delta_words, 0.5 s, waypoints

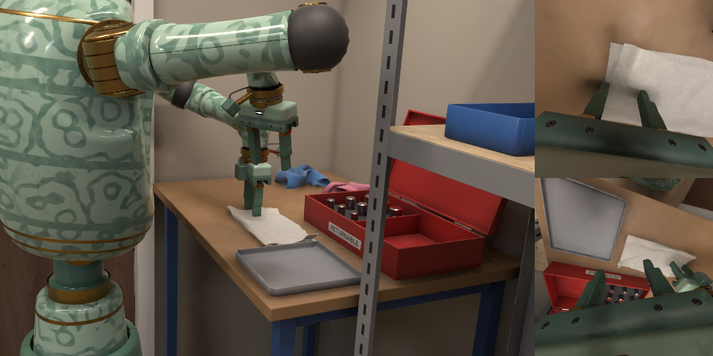R 19 253 1120, 12 98 16, -80 0 59, 60. L -17 434 1377, 0 100 0, 39 0 -92, 46. Base. Camera 449, 1 25 97, 100 -5 0

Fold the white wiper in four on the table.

L down 4 close 3 B500500500
